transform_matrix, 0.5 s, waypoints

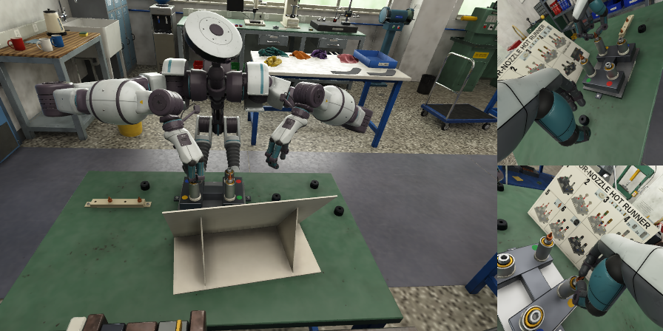R 698 -66 137, 0 0 -100, 87 49 0, 1, tips 24 42 133, 27 72 136, 9 55 85. L 589 237 144, 0 0 -100, -77 64 0, 44, tips 21 -25 153, 34 -90 155, 9 -90 154. Base. Camera 1422 32 717, -81 9 -58, 7 100 6
right matrix: -0.485 0.874 0.003 0.698 0.875 0.485 0.003 -0.066 0.001 0.003 -1.000 0.137; gripper: 0.001; thumb: 0.024 0.042 0.133; index: 0.027 0.072 0.136; middle: 0.009 0.055 0.085
left matrix: -0.641 -0.768 0.002 0.589 -0.768 0.641 0.000 0.237 -0.001 -0.002 -1.000 0.144; gripper: 0.044; thumb: 0.021 -0.025 0.153; index: 0.034 -0.090 0.155; middle: 0.009 -0.090 0.154
base: 0.000 0.000 0.000

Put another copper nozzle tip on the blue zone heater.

right matrix: -0.463 0.887 0.003 0.697 0.887 0.463 0.003 -0.083 0.002 0.004 -1.000 0.177; gripper: 0.007; thumb: 0.024 0.038 0.133; index: 0.026 0.078 0.136; middle: 0.009 0.054 0.091
left thumb: 0.022 -0.025 0.153; middle: 0.009 -0.091 0.154
